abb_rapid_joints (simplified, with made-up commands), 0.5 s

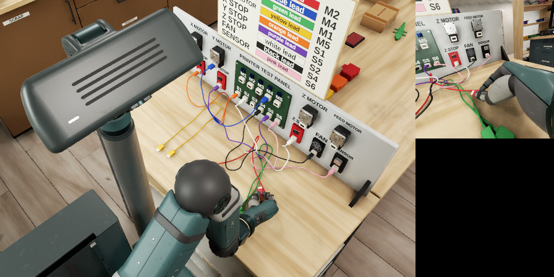R joints -93 40 135 -65 60, -5 527 16, -55 62 -56, 65 74 17, 0, tips 20 37 124, 16 56 125, 7 45 64. Torso joints 612. Base. Camera 296 26 1009, -45 42 -78, 69 73 -1
MoveAbsJ [-93.1,39.9,135.4,-65.0,60.0], v10, fine, tool0;
g_MoveTo 0.0;
Set_thumb [20.0,37.0,124.0];
Set_index [16.1,55.9,124.9];
Set_middle [6.8,44.6,63.7];
Set_torso [612.0];
Set_base [0.0,0.0,0.0];

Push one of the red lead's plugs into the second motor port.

MoveAbsJ [-92.3,38.9,134.4,-60.0,62.4], v40, fine, tool0;
Set_thumb [16.2,42.1,122.7];
Set_index [16.6,51.0,123.2];
Set_middle [6.7,44.7,63.7];
